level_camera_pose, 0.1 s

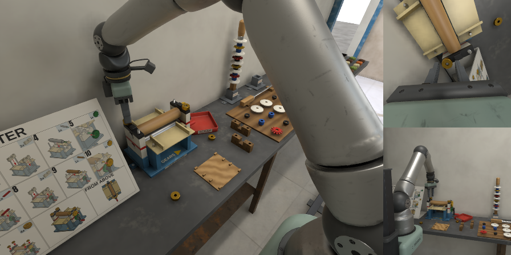R -189 382 540, 1 100 0, 36 0 -93, 37. Base. Camera 569, 1 62 78, 100 -2 0
R453596385501600500536500407037 B500500500

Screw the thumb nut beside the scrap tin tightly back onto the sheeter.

R458593387501600500548500412043
